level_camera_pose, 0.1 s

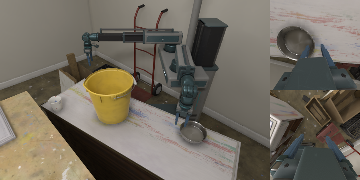R -414 727 1388, 0 100 0, 0 0 100, 80. L 266 727 635, 0 100 0, -94 0 35, 40. Camera 794, 0 61 80, 100 0 0
R396682597500600500500500600080 L567682409500600500406500535040

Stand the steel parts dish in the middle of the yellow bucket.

R396684597500600500500500600080 L566684409
